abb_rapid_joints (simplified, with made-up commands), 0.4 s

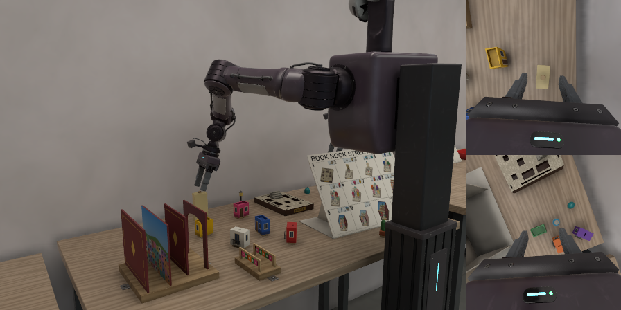R joints 90 69 -94 100 -71 11 53, 489 -297 213, 10 29 -95, 94 -34 -1, 60. L joints 100 30 -129 73 -71 2 35, 574 328 145, 5 34 -94, 99 -14 0, 60. Torso joints 790. Base. Camera -687 969 532, 83 -52 -19, -53 -85 -2
T_ROB_R: MoveAbsJ [89.7,69.2,-94.2,100.5,-71.5,10.5,52.6], v10, fine, tool0;
T_ROB_R: g_MoveTo 59.5;
T_ROB_L: MoveAbsJ [100.0,29.8,-128.7,72.8,-71.4,1.5,34.7], v10, fine, tool0;
T_ROB_L: g_MoveTo 60.4;
Set_torso [789.5];
Set_base [0.0,0.0,0.0];

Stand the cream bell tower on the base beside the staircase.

T_ROB_R: MoveAbsJ [89.7,69.2,-94.3,100.5,-71.5,10.5,52.6], v10, fine, tool0;
T_ROB_L: MoveAbsJ [95.1,27.8,-130.4,69.3,-67.0,0.7,35.2], v150, fine, tool0;
T_ROB_L: g_MoveTo 48.4;
Set_base [-0.1,0.0,0.0];
